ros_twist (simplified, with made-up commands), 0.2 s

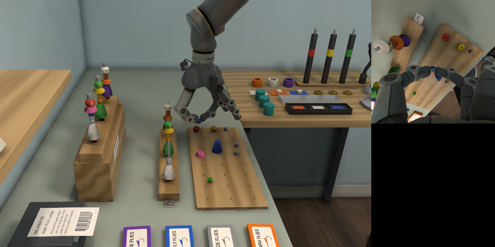R 601 -70 77, 1 0 -100, -68 -74 -1, 7, tips 0 -17 158, 30 115 165, 0 13 160, -30 113 167. Camera 370 827 538, 26 -85 -45, -95 -30 2

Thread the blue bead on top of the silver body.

twist: {linear: {x: 0.013, y: 0.186, z: 0.140}, angular: {x: 0.00, y: 0.02, z: -0.48}}
gripper: {position: 0.000}
thumb: {thumb_x: 0.000, thumb_y: 0.000, thumb_z: 0.000}
index: {index_x: 0.000, index_y: -0.018, index_z: 0.013}
middle: {middle_x: 0.000, middle_y: 0.000, middle_z: 0.000}
ring: {ring_x: 0.000, ring_y: 0.000, ring_z: 0.000}
